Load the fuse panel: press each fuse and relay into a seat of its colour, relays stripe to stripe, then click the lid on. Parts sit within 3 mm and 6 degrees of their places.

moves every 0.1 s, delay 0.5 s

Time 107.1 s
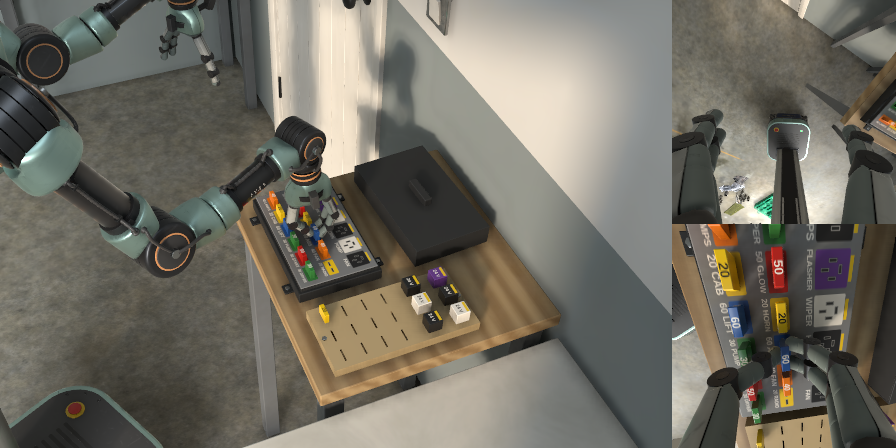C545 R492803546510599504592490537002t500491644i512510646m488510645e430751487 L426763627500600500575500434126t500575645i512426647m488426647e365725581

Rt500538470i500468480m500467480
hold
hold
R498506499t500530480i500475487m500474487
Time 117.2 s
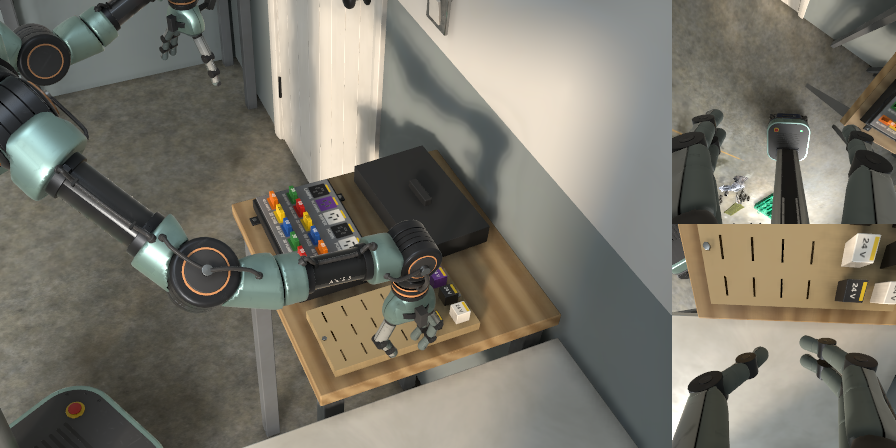C545 R533793468503600501588497547034t500474645i512525646m488526646e456722444 L426763627500600500575500434126t500575645i512426647m488426647e365725581

B538507491
B547509489
B552510488
B556510487
B557510487
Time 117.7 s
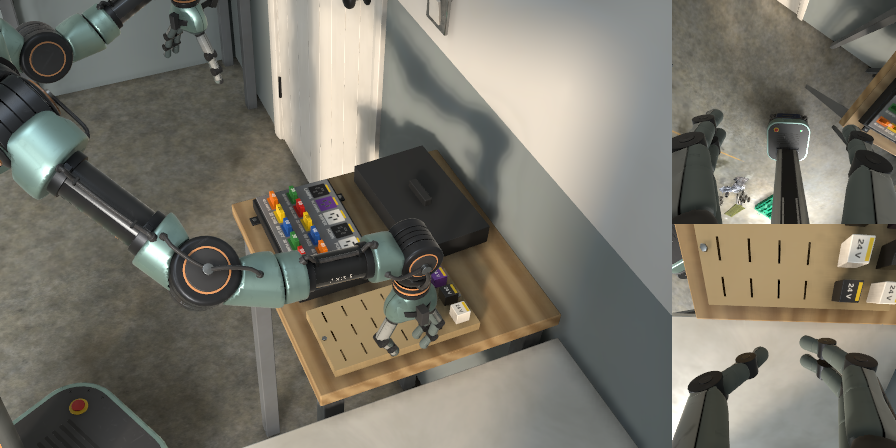C545 R535792471503600502589497546034t500474645i512525646m488526646e458722448 L430762631500600500574500433126t500575645i512426647m488426647e369725586

B557510486
B551509487
B546508489
B538507492
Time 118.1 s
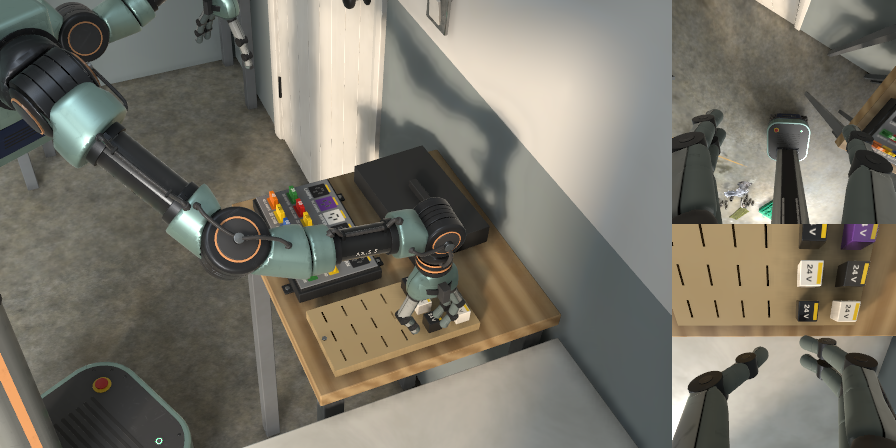C545 R546793484503600501590497542034t500474645i512525646m488526646e468722463 L447763648500600500572500431126t500575645i512426647m488426647e383725604

B528505494
B517503496
hold
hold
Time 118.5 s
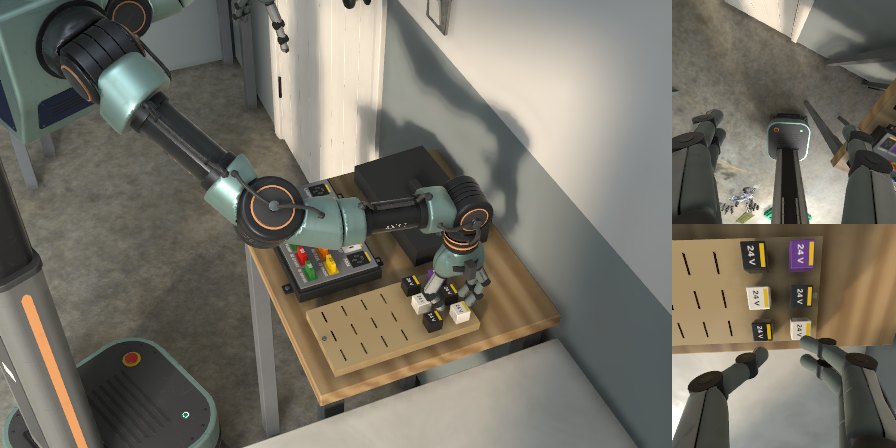C545 R558793496502600501592497539034t500474645i512525646m488526646e478722478 L465763664499600500569500428126t500575645i512426647m488426647e400726621

hold
hold
hold
R500499503
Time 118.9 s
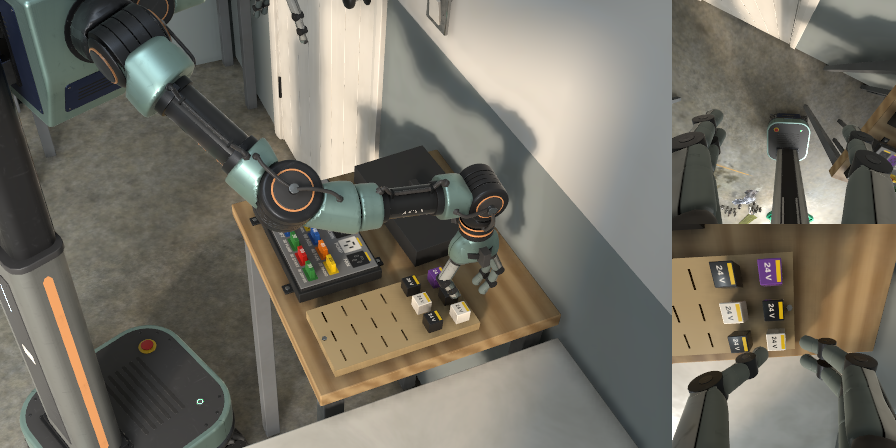C545 R562793500503600501593497538034t500474645i512525646m488526646e483722483 L472763669500600500568500427126t500575645i512426647m488426647e406726628

hold
hold
hold
R495505497
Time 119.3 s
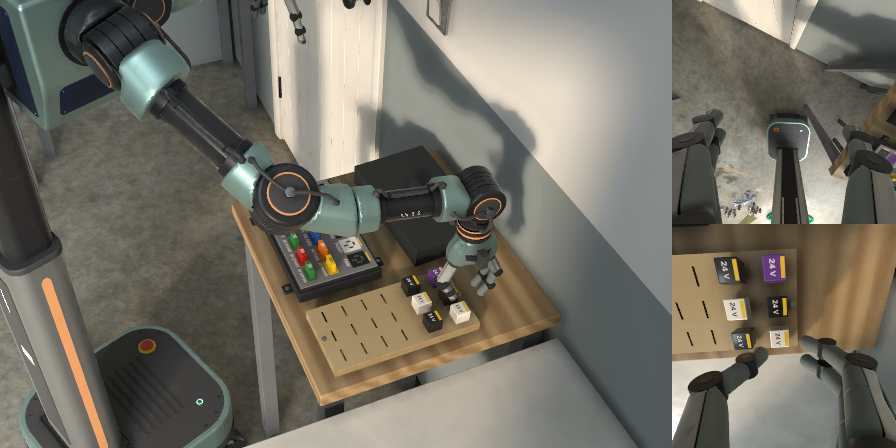C545 R562793500503600501593497538034t500474645i512525646m488526646e482722483 L471763668500600500568500427126t500575645i512426647m488426647e406725628

R493512496
R493515497
R495512498
R497506499 L498499501
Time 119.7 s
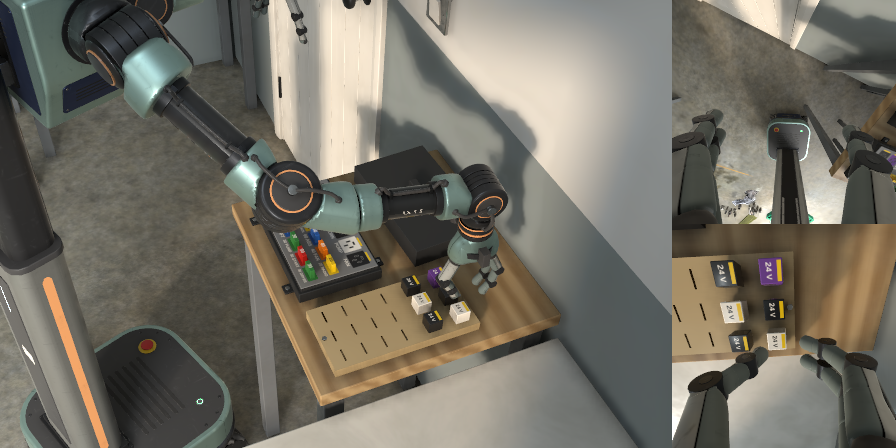C545 R562793500503600501593497538034t500474645i512525646m488526646e483722483 L471763669500600500568500427126t500575645i512426647m488426647e406726628

hold
hold
R498498500
hold
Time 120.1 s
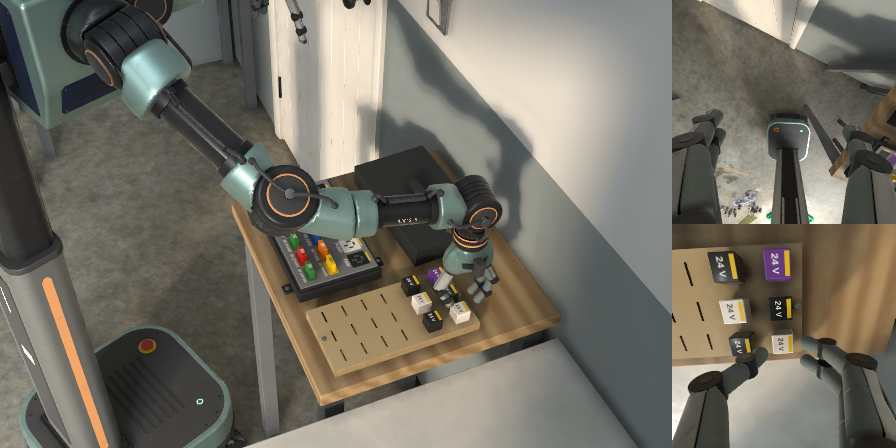C545 R560799499503600501593497538034t500474645i512525646m488526646e481724483 L471763669500600500568500427126t500575645i512426647m488426647e406725628

R499500500
R500503501500500501500
R499509501
R499513501
R498512500
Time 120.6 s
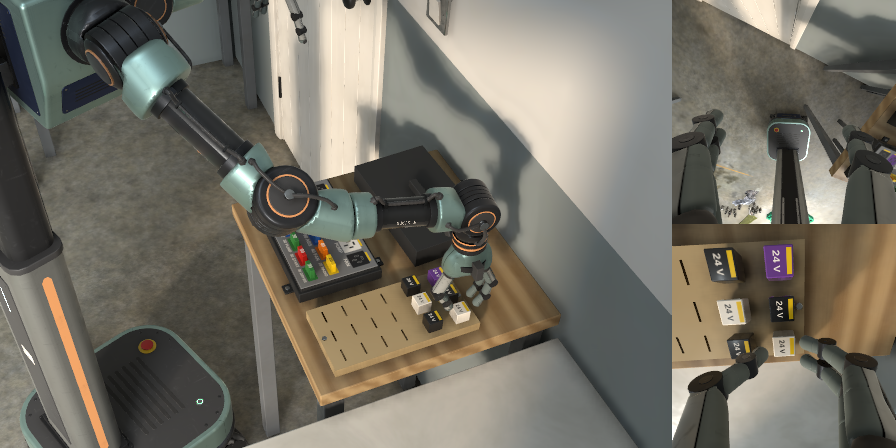C545 R560799499503600501593497538034t500474645i512525646m488526646e481724483 L471763669500600500568500427126t500575645i512426647m488426647e406725628

R498506500
R498502499
hold
hold
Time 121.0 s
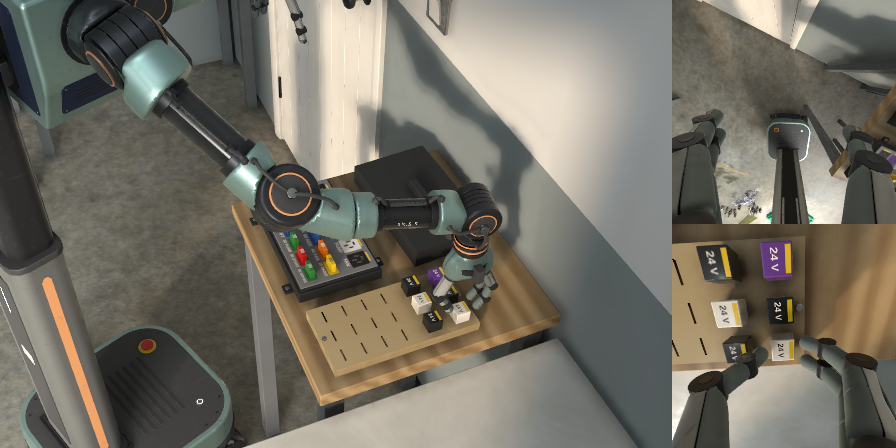C545 R561804499502600501593498538034t500474645i512525646m488526646e482726487 L471763669500600500568500427126t500575645i512426647m488426647e406725628

hold
Rt500504500i500496500m500495500
R498499500
Ri500496500
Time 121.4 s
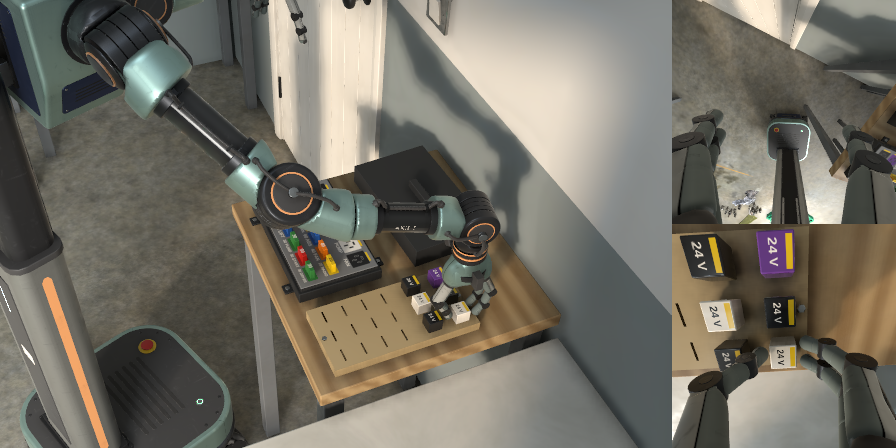C545 R560806499502600501593498538034t500474645i512525646m488526646e482727489 L471763669500600500568500427126t500575645i512426647m488426647e406725628

Rt500504500i500496500m500495500
Ri500496500m500495500
R498497500t500499500i500496500m500499500
R498495500t500516494i500488496m500488496
R498491500t500532483i500476489m500475489
R498481500t500543471i500467482m500466481
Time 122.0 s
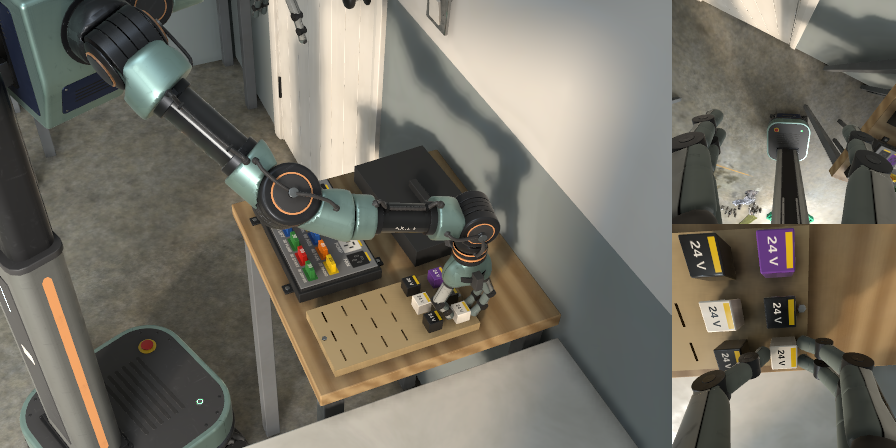C545 R560806499502600501593498538025t500478645i512521647m488520647e482727489 L471763669500600500568500427126t500575645i512426647m488426647e406725628

R496471502t500541473m500466482
R486469513501500499500t500541473i500466482
R473474525t500540474m500465482
R463485534
R460494538 L498499500
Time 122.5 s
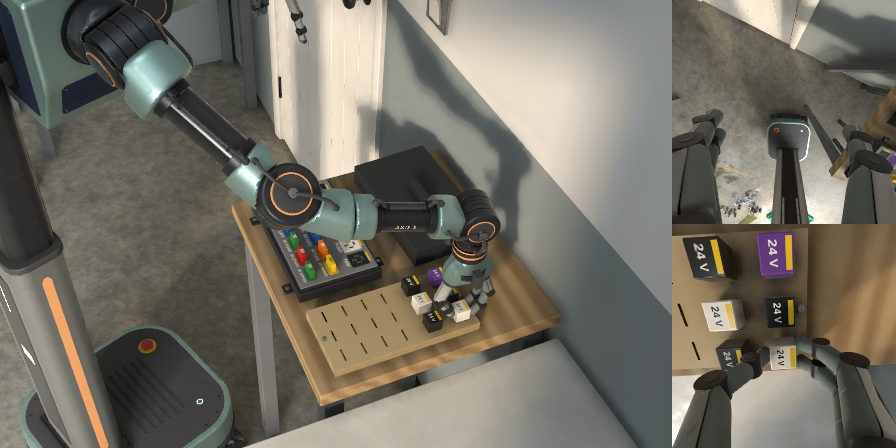C545 R560804499502600501593498538022t500480644i512519646m488519646e482726486 L471763669500600500568500427126t500575645i512426647m488426647e406725628

R459498540
R461498539
R461499539501500500500
R460499540501500499500
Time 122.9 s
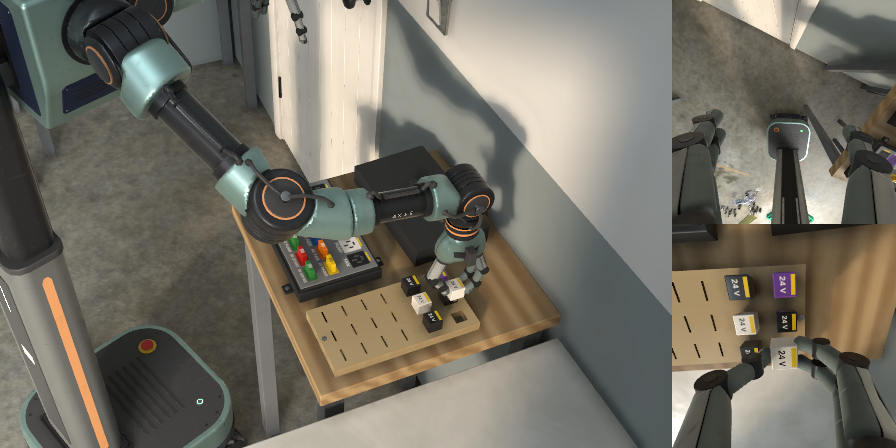C545 R551792508503600501592497538021t500481644i512519646m488519646e477721474 L471763669500600500568500427126t500575645i512426647m488426647e406725628

R460499538
R460498539
R460498539
R461498539
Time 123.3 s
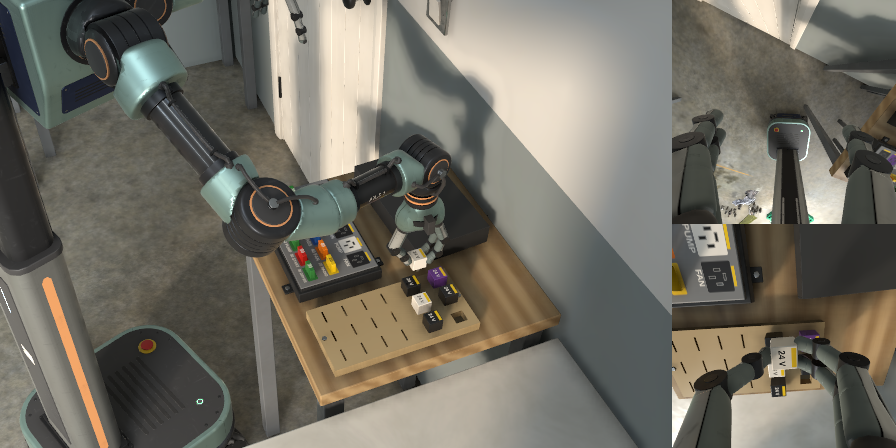C545 R536792523503600501593497538021t500481644i512519646m488519646e473724472 L471763669500600500568500427126t500575645i512426647m488426647e406725628

R462499538500500499500
R464500536
R470503529
R477507521
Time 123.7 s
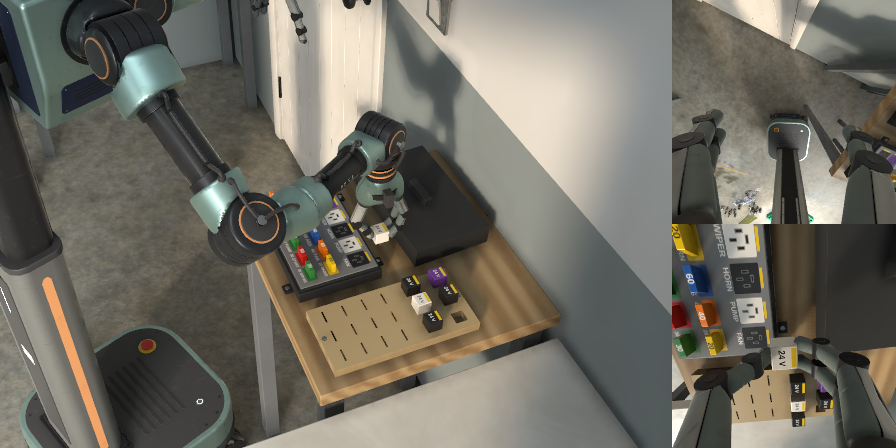C545 R520792540504600502592495538021t500481644i512519646m488519646e465737479 L471763669500600500568500427126t500575645i512426647m488426647e406725628

R487511511
R495512503
R498508500
hold
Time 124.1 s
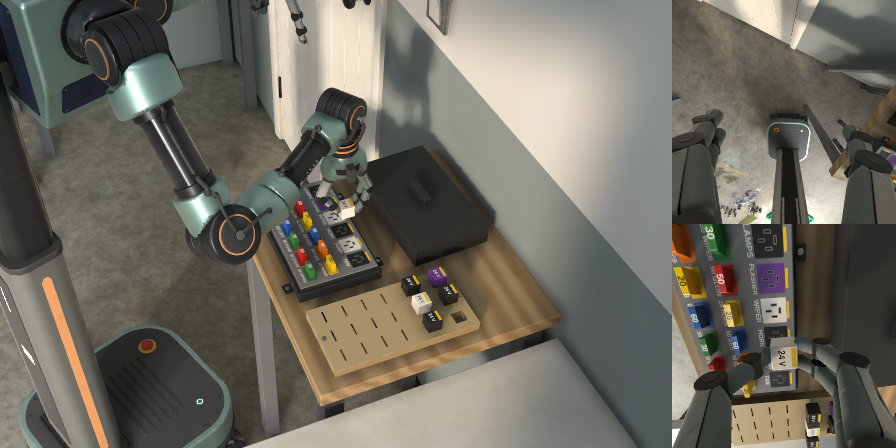C545 R503793557505600502593495538021t500481644i512519646m488519646e452752494 L471763669500600500568500427126t500575645i512426647m488426647e406725628

hold
hold
R500500500
R502501500
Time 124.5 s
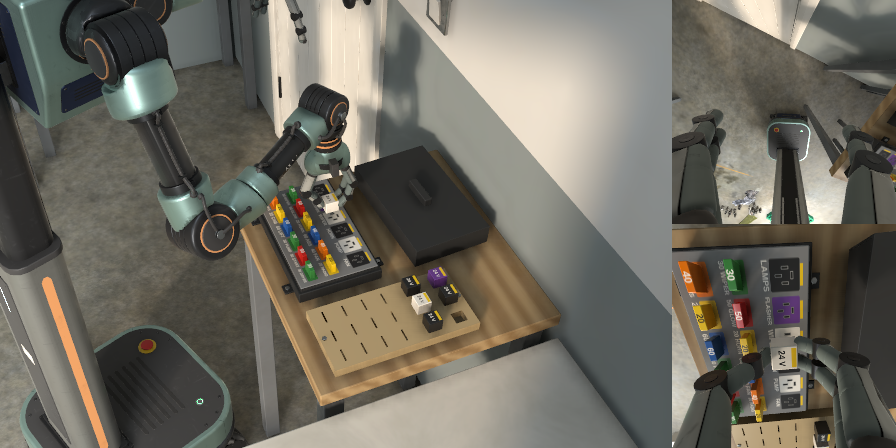C545 R500797560505600502593495538021t500481644i512519646m488519646e446755499 L471763669500600500568500427126t500575645i512426647m488426647e406725628

R503502501501499500500
R503503501
R502503501500499500500
R501503500500499499500
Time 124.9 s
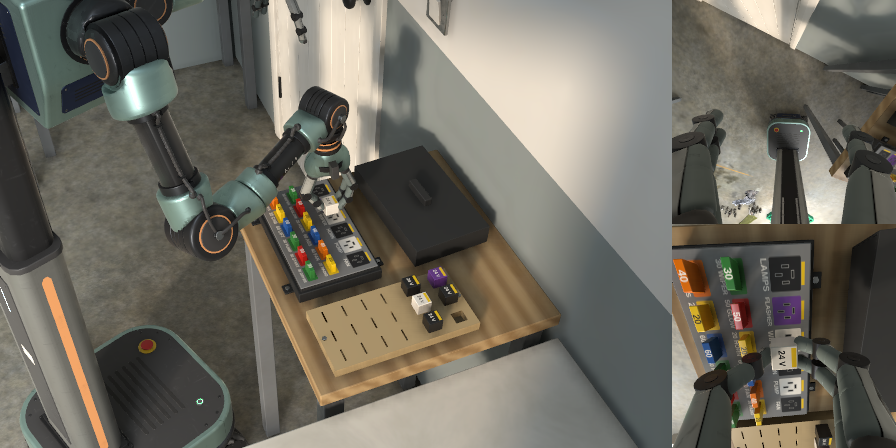C545 R500798560505600502592495538021t500481644i512519646m488519646e446755499 L471763669500600500568500427126t500575645i512426647m488426647e406725628

R499504500
R498505500
R498505500
R499505499
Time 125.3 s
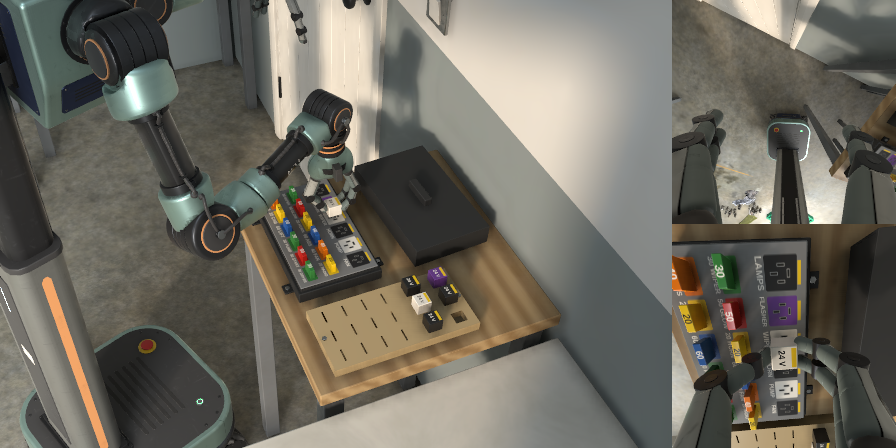C545 R502800560505600503592495539021t500481644i512519646m488519646e447755500 L471763669500600500568500427126t500575645i512426647m488426647e406725628

R499507499t500539475m500465481
R499509499
R498509499
R498511499
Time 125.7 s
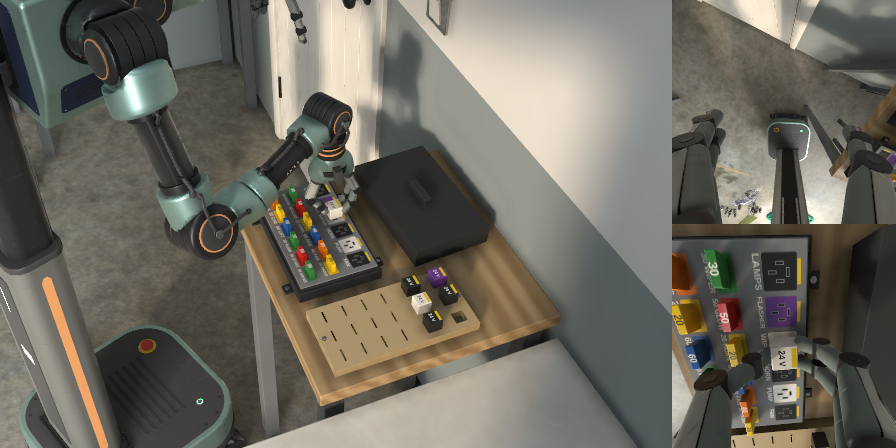C545 R502801560505600503592494539021t500481644i512519646m488519646e446756500 L471763669500600500568500427126t500575645i512426647m488426647e406725628

R498513498t500540474m500465482
R499514498
R498511498
hold
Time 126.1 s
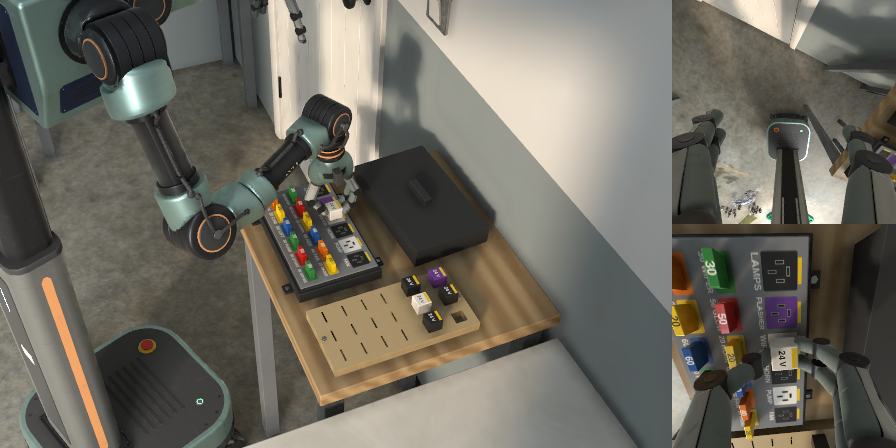C545 R502802560506600503592493539021t500481643i512519646m488519646e446756500 L471763669500600500568500427126t500575645i512426647m488426647e406725628

hold
R499506499t500533481i500472487m500471487
R499503499t500514495i500488497m500488497
R499501500t500499500i500500501m500500501
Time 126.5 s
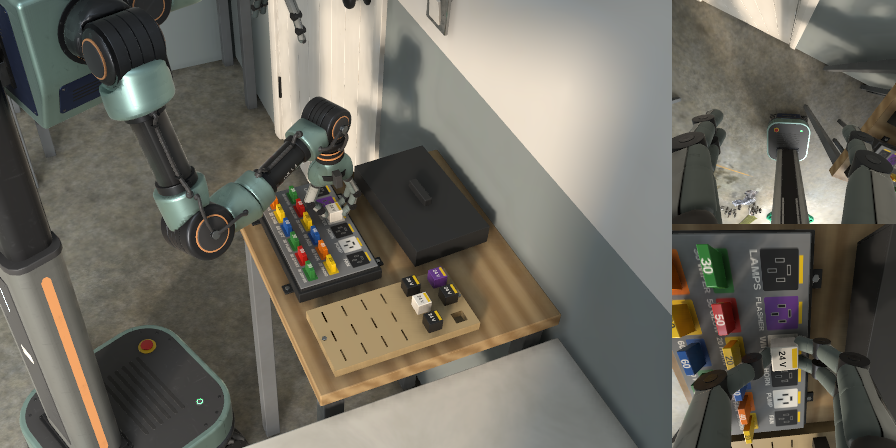C545 R502803560506600503592493539020t500482643i512519646m488519646e445756500 L471763669500600500568500427126t500575645i512426647m488426647e406725628

R499499500t500498500i500502500m500502500
R499496499t500498500i500503500m500503500
R499492499
R501484497
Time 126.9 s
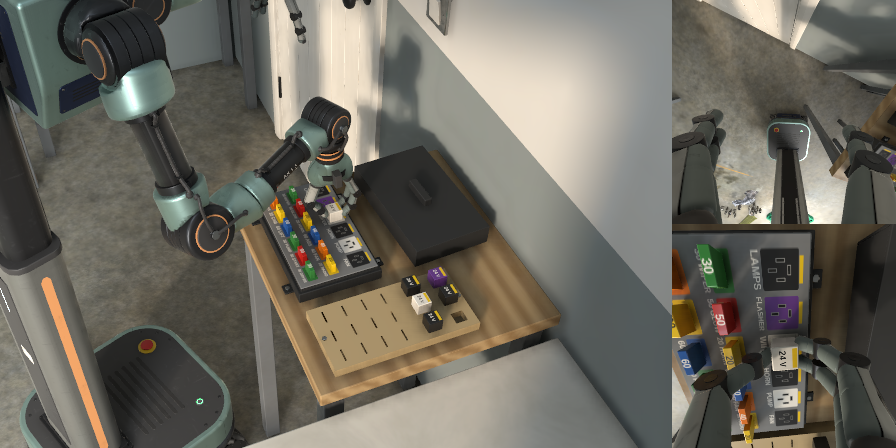C545 R502803560506600503592493539022t500481643i512520646m488520646e445756500 L471763669500600500568500427126t500575645i512426647m488426647e406725628

R506478493
R519483481
R532494469500500501500t500499501i500502500m500502500
R538499463t500498501
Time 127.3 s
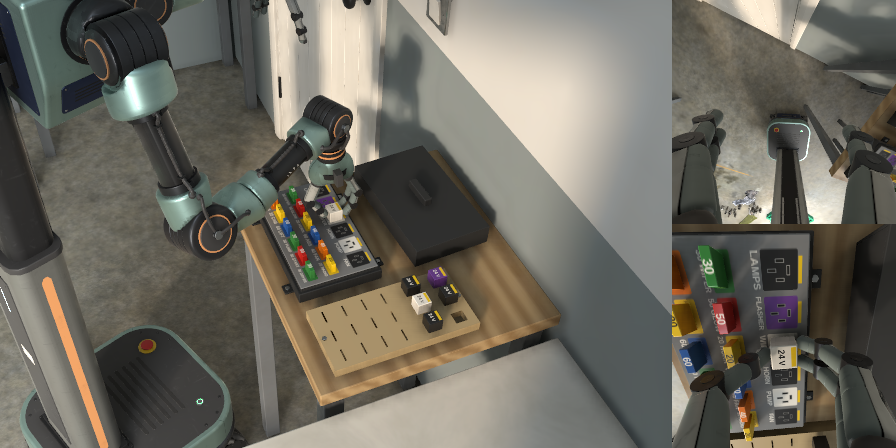C545 R502801560505600503592494539028t500478644i512522646m488522647e446756500 L471763669500600500568500427126t500575645i512426647m488426647e406725628

R539499462500501501500t500497501i500502500m500502500
R539499461t500497501i500502500
R538498463499500500500m500501500
R538498462499500500500
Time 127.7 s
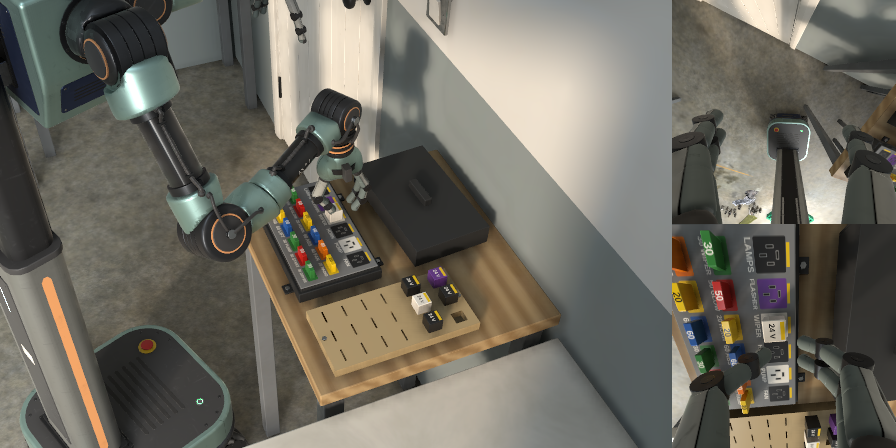C545 R512796551505600503592495539029t500477644i512523646m488523647e457748490 L471763669500600500568500427126t500575645i512426647m488426647e406725628

R538499463
R538499462500501500500
R539499462
R537500463
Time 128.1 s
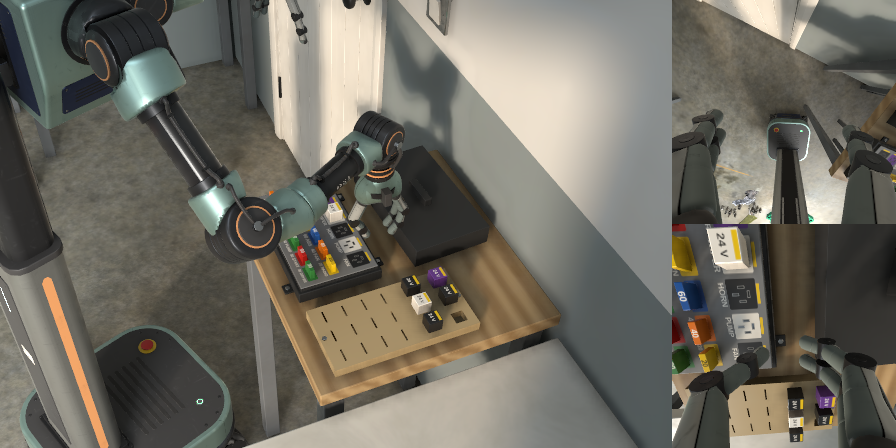C545 R530796534503600502592496539034t500474645i512525647m488525647e468735479 L471763669500600500568500427126t500575645i512426647m488426647e406725628

R533503467499500500500
R522512477
R510521489
R503521496
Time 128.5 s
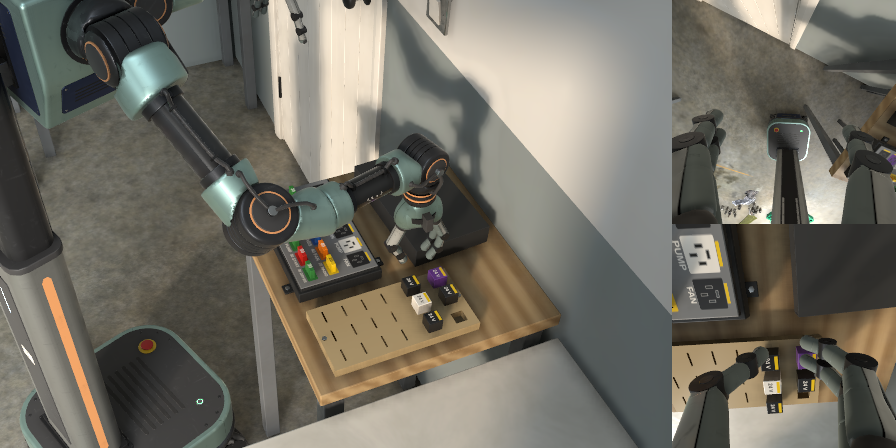C545 R547796518503600502593497538034t500474645i512526647m488525647e475728478 L471763669500600500568500427126t500575645i512426647m488426647e406725628

R499515499
R498507500
hold
hold
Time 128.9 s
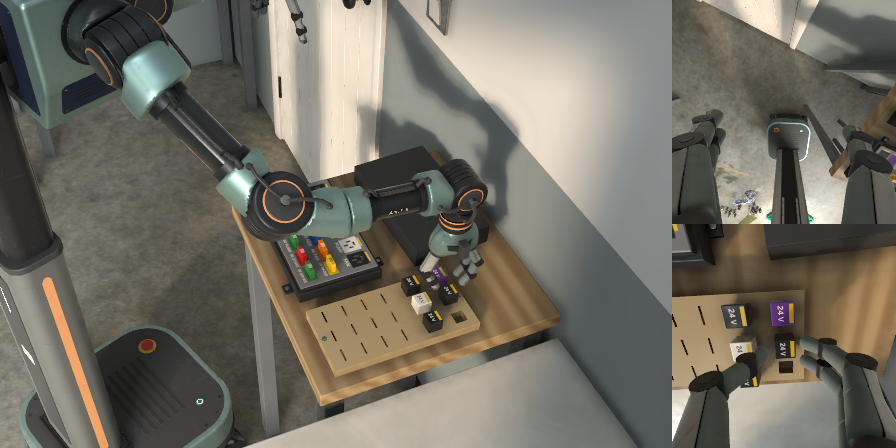C545 R556803509502600502593498538034t500474645i512526647m488525647e479728485 L471763669500600500568500427126t500575645i512426647m488426647e406725628

hold
Rt500504500i500495500m500495500
R498499500
Rt500504500i500495500m500495500
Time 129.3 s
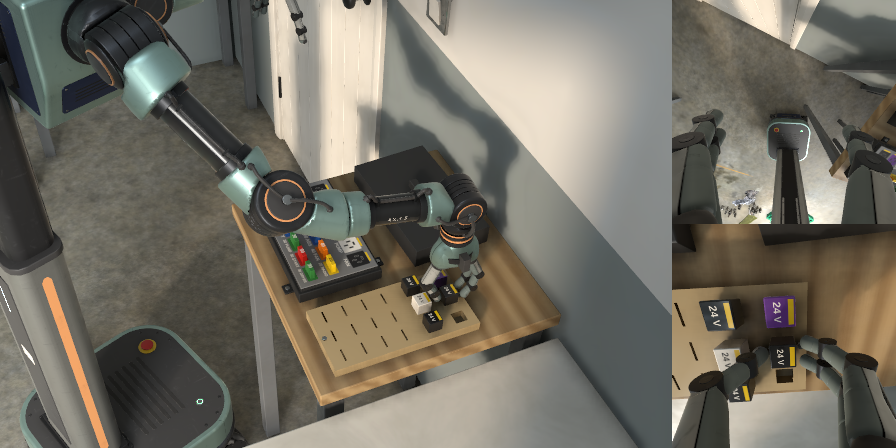C545 R556806509502600501593497538034t500474645i512526647m488525647e479730488 L471763669500600500568500427126t500575645i512426647m488426647e406725628

R498499500t500504500i500495500m500495500
Rt500499500i500495500m500495500
R499498500t500501500i500499500m500499500
R499495500t500518493i500487495m500487495
R498491500t500535481i500476488m500475488
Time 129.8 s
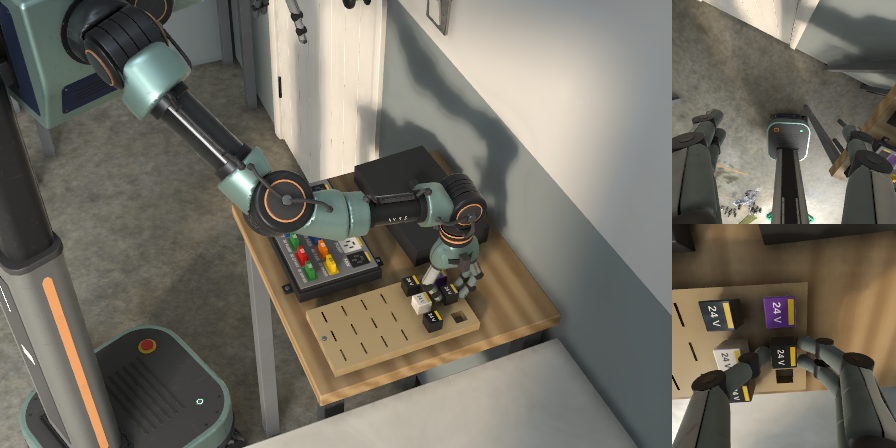C545 R556806509502600501593497538027t500477645i512522647m488521647e479730488 L471763669500600500568500427126t500575645i512426647m488426647e406725628

R498481500t500544471i500466482m500466481
R496472502t500542472
R487468513m500466482
R475471525
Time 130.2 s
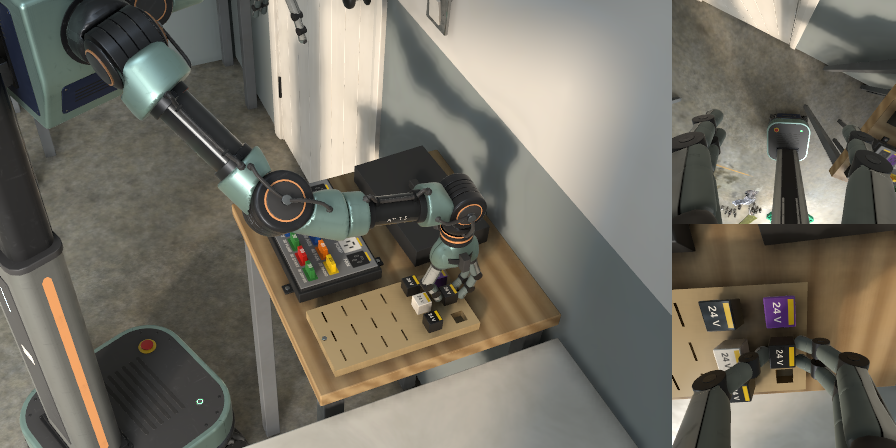C545 R556806509502600501593497538024t500478645i512519647m488519647e479730488 L471763669500600500568500427126t500575645i512426647m488426647e406725628

R467481534i500466482
R463491538501500500500
R462497540
R462499541
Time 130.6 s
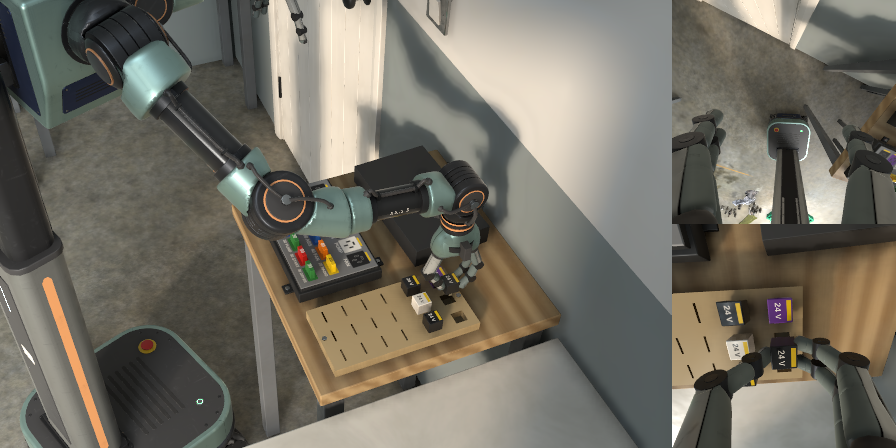C545 R554796512503600501593497538021t500481644i512519646m488518646e479726482 L471763669500600500568500427126t500575645i512426647m488426647e406725628

R462499540500500500500
R462499540500500499500
R462499539
R462499540
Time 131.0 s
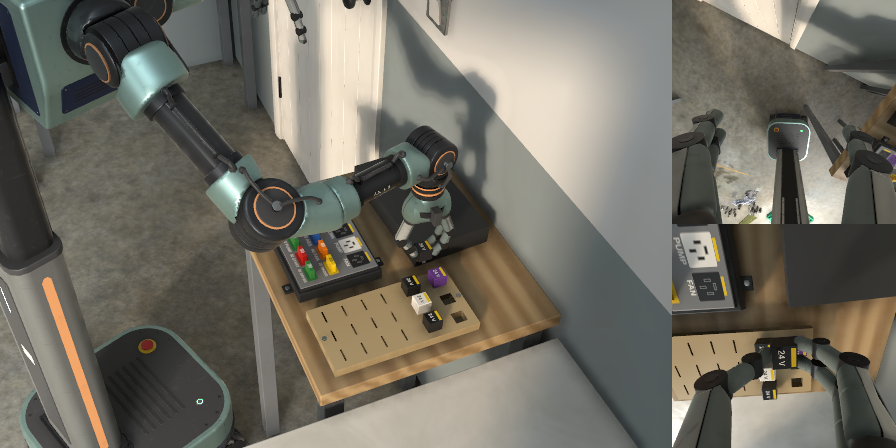C545 R540791527503600501592497538021t500481644i512519646m488518646e474728478 L471763669500600500568500427126t500575645i512426647m488426647e406725628

R462498540
R463498540501500500500
R463499540
R462499540
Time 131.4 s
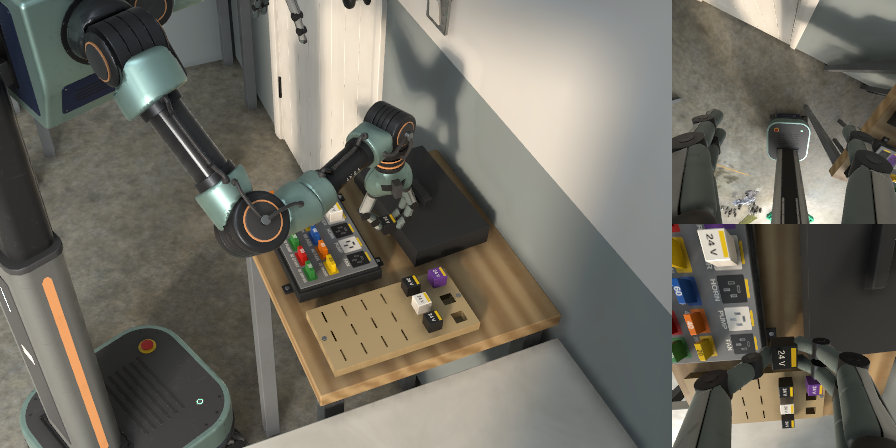C545 R524791544504600501592496538021t500481644i512519646m488518646e467740485 L471763669500600500568500427126t500575645i512426647m488426647e406725628

R463499538
R467500535
R473506528500500499500
R480511520
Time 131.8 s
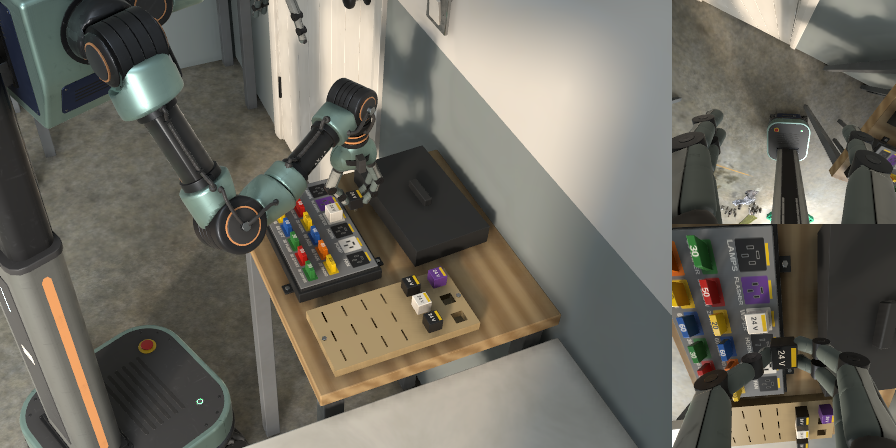C545 R506791564504600502593495538021t500481644i512519646m488518646e455753502 L471763669500600500568500427126t500575645i512426647m488426647e406725628

R489514509t500540474m500465481
R496513502
R500508499
hold
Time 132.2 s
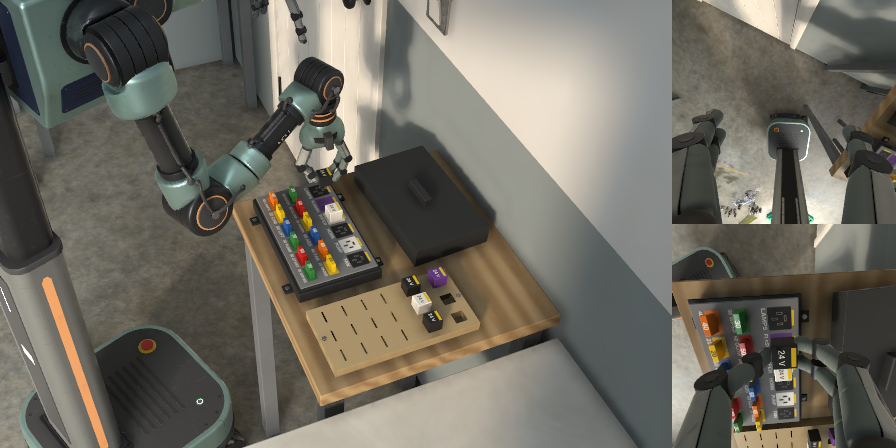C545 R493793578505600502592495538021t500481644i512519646m488518646e438760522 L471763669500600500568500427126t500575645i512426647m488426647e406725628

hold
hold
R500499500
R502501500
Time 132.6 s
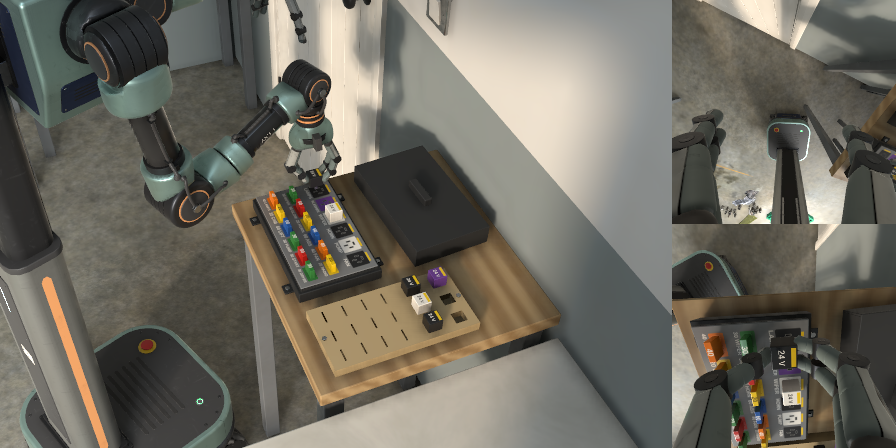C545 R492797579505600502592495538021t500481644i512519646m488518646e433760525 L471763669500600500568500427126t500575645i512426647m488426647e406725628

R503502501500499500500
R503502501
R503502501
R502504501
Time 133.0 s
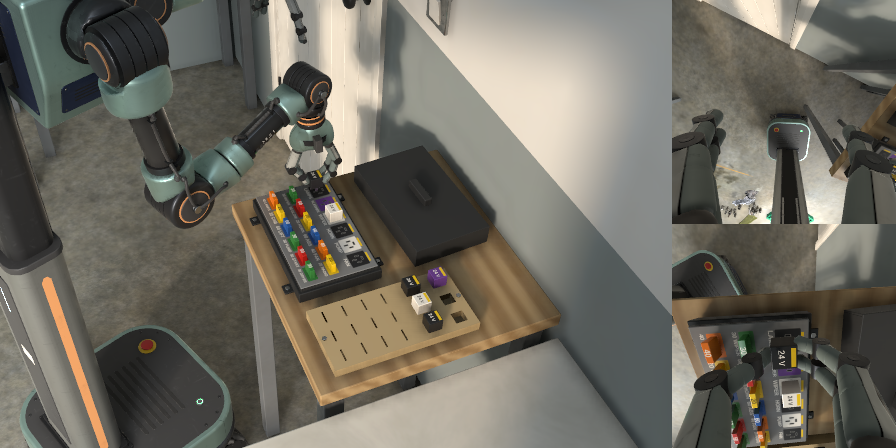C545 R492798579505600502592495538021t500481644i512519646m488518646e433760525 L471763669500600500568500427126t500575645i512426647m488426647e406725628

R500504500
R499504499
R498505499
R499506500
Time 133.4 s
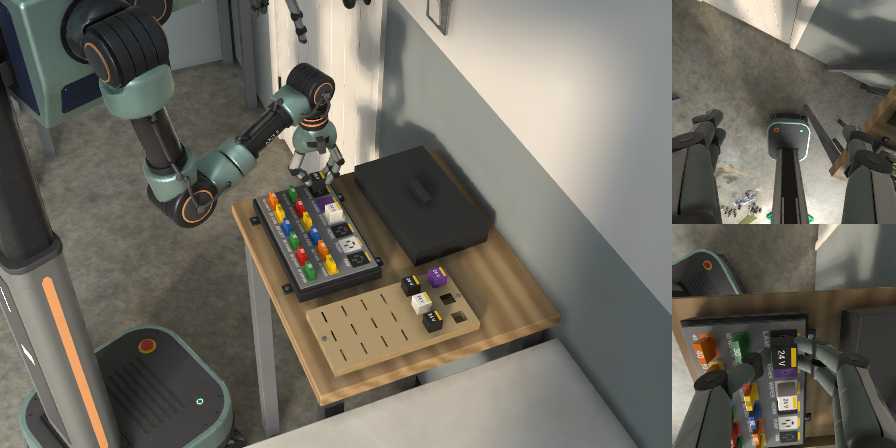C545 R494799580505600502592495539021t500481644i512519646m488518646e435760525 L471763669500600500568500427126t500575645i512426647m488426647e406725628

R499507500500500501500
R499508499
R499509499
R498511499
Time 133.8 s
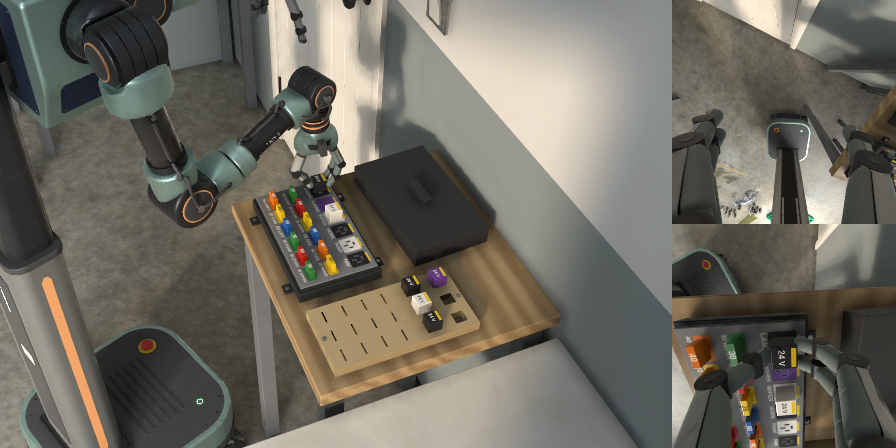C545 R494801580505600502592495539021t500481644i512519646m488518646e435760525 L471763669500600500568500427126t500575645i512426647m488426647e406725628

R498512499
R498514499
hold
hold
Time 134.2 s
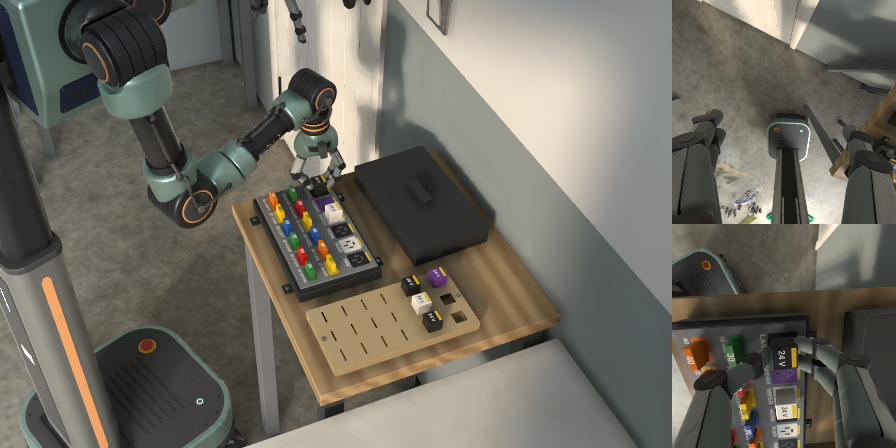C545 R494802580505600503592495539020t500481644i512519646m488519646e435760525 L471763669500600500568500427126t500575645i512426647m488426647e406725628

hold
R499506499t500534481i500472487m500471487
R499503499t500514494i500489496m500488496
R499501500t500499500i500501500m500501500
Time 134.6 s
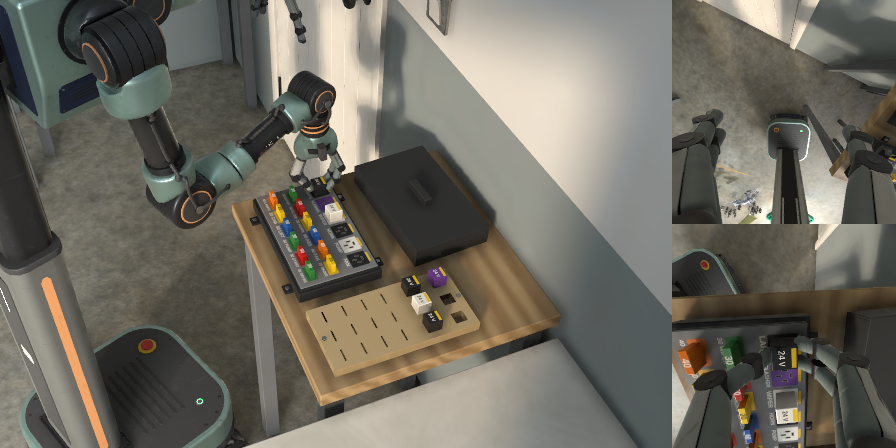C545 R494803580505600503592494539020t500481643i512519646m488519646e435760524 L471763669500600500568500427126t500575645i512426647m488426647e406725628

R499499500t500498500i500502500m500502500
R499496500t500498500i500503500m500503500
R499492499t500498500
R501483497i500502500m500502500
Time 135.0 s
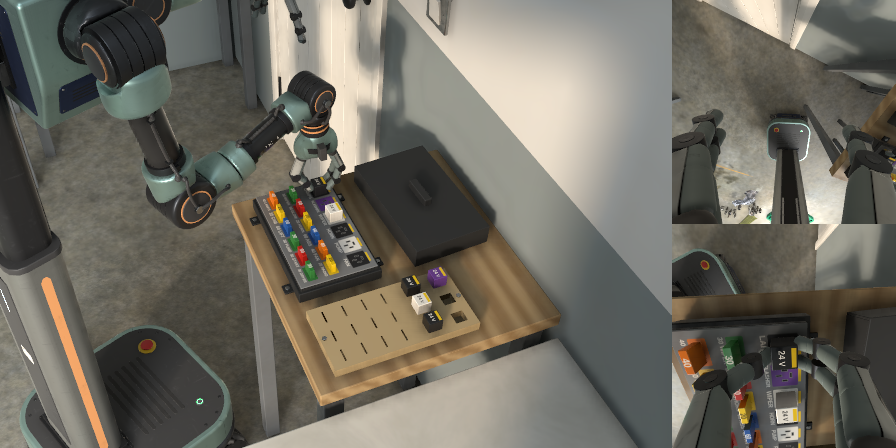C545 R494803580504600503592495539022t500480644i512519646m488519646e435760524 L471763669500600500568500427126t500575645i512426647m488426647e406725628

R505478493i500501500m500501500
R517484481i500502500m500503500
R529494468t500499500i500502500
R537499461t500498501
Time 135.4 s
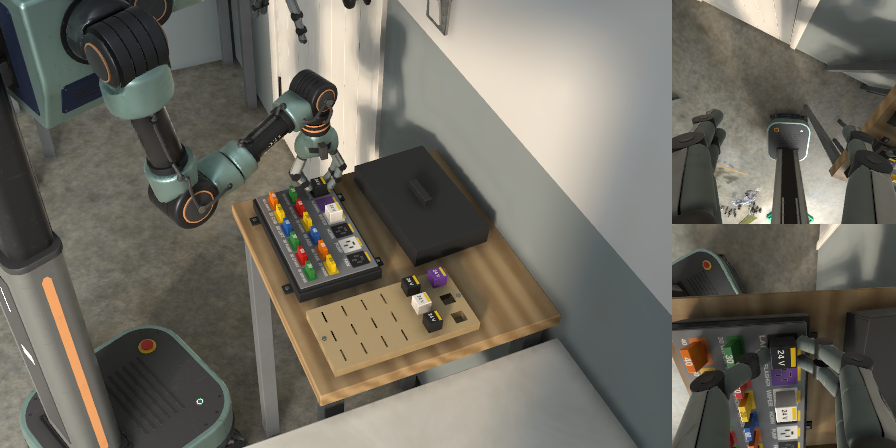C545 R494802580504600502592495539028t500477644i512522646m488522646e435760525 L471763669500600500568500427126t500575645i512426647m488426647e406725628

R537500460i500502500
R535499461t500498501
R535499461499500500500i500501501
R535499461
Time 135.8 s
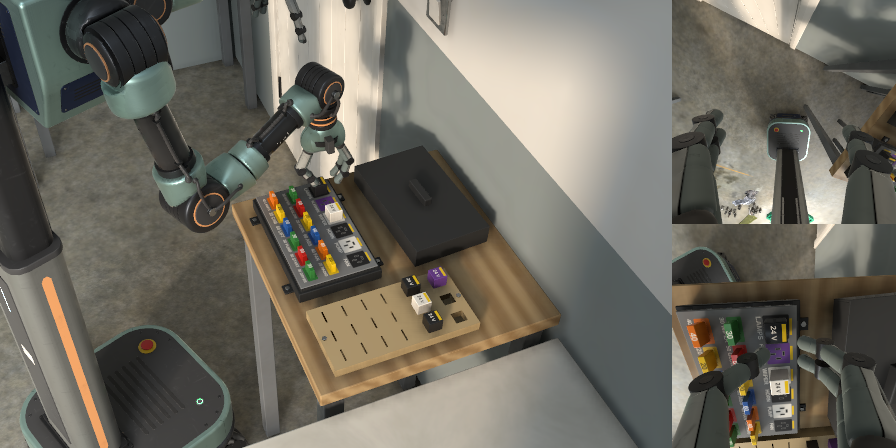C545 R501796572504600502592495539031t500476644i512524646m488524646e445758516 L471763669500600500568500427126t500575645i512426647m488426647e406725628

R536498462500501500500m500501500
R535499462
R535499462500500500500
R536499461
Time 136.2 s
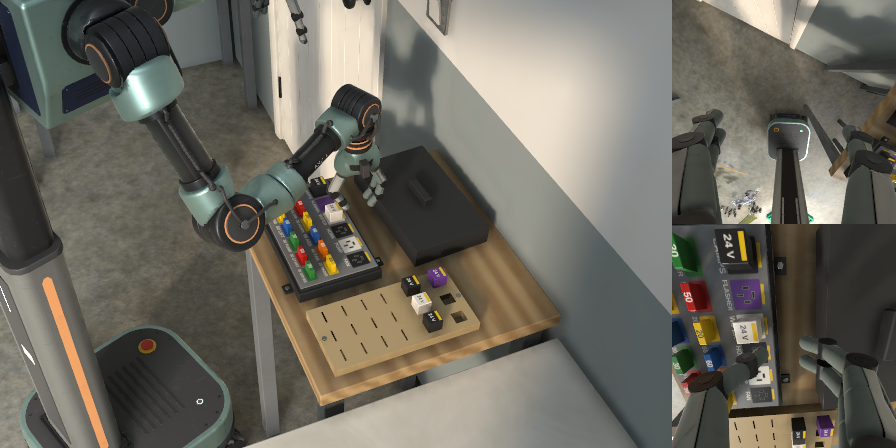C545 R520796553504600502592496539034t500474645i512526646m488525646e461749497 L471763669500600500568500427126t500575645i512426647m488426647e406725628

R535498462
R533500464500500500500
R530504467
R520513478
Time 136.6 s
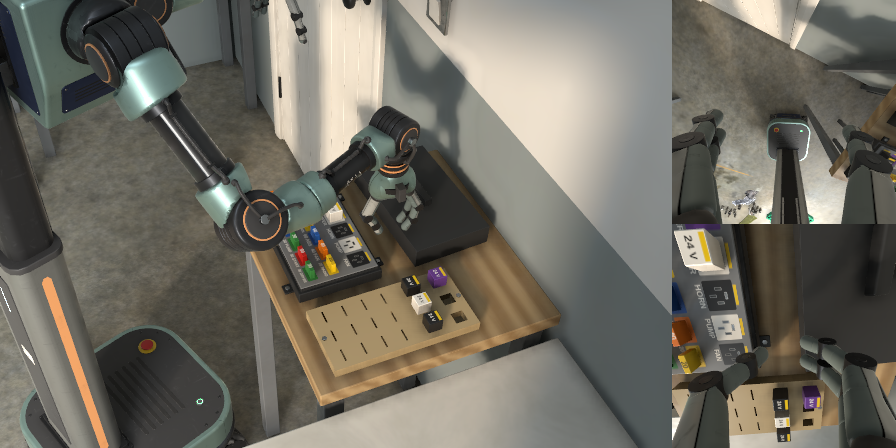C545 R536796537503600502592497538035t500474645i512526647m488526646e470738487 L471763669500600500568500427126t500575645i512426647m488426647e406725628

R509520489
R501520496
R499514499
R498507501
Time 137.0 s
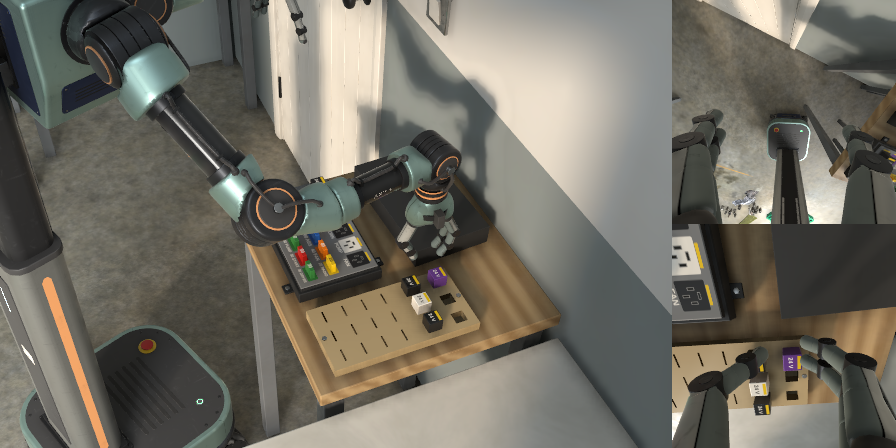C545 R549797523502600502592497538035t500474645i512526647m488526646e477731485 L471763669500600500568500427126t500575645i512426647m488426647e406725628

hold
R498498500499501500500
hold
R499498500500500500500
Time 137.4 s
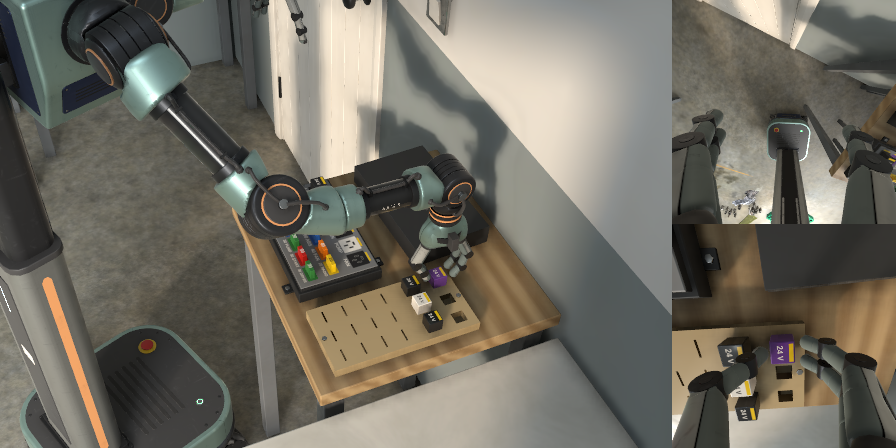C545 R552805520502600502592497538035t500474645i512526647m488526646e477733489 L471763669500600500568500427126t500575645i512426647m488426647e406725628

hold
R498499500
Rt500503500i500495499m500496500
R499499500t500504500i500494499
